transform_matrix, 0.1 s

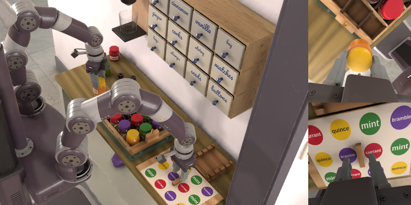R 391 -388 59, 1 0 -100, 0 -100 0, 36. L 346 119 171, 4 -4 -100, -84 -54 -1, 47. Base. Camera -298 -1073 1357, 45 56 -70, 81 -59 4
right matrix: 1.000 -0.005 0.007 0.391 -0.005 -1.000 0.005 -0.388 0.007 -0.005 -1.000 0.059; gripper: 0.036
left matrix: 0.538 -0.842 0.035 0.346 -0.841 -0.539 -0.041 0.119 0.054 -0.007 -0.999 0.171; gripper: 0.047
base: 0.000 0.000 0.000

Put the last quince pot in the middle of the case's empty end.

right matrix: 1.000 -0.005 0.006 0.392 -0.005 -1.000 0.006 -0.388 0.006 -0.006 -1.000 0.058
left matrix: 0.516 -0.856 0.035 0.379 -0.854 -0.517 -0.061 0.080 0.070 0.002 -0.998 0.163; gripper: 0.037
